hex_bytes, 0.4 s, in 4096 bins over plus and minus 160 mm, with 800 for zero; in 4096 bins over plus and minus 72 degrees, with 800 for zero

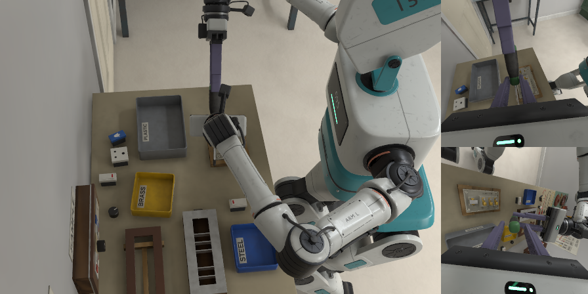R 42 1019 947, 2 71 -71, 3 -71 -70, 56. L 45 1077 885, -2 71 71, 100 -1 3, 26. Base. Camera 1243, 4 80 59, 100 -5 0

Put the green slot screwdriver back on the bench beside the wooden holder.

8048076658008008009056F37FB80C8A175E6A1FFF800800800
